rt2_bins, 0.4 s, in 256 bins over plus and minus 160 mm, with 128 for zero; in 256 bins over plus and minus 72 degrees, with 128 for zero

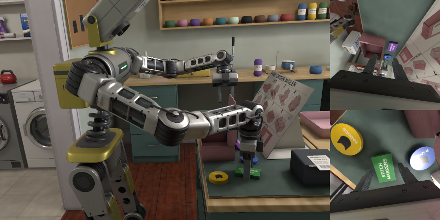R 549 -135 889, 0 0 -100, 29 96 0, 72. L 507 215 1038, 2 -58 -82, 100 5 -1, 43. Base. Camera 385 -996 1375, -12 95 -30, 99 11 -5

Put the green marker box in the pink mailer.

0 128 128 126 128 128 128 103 128 128 128 128 128 128 156 128 128 128
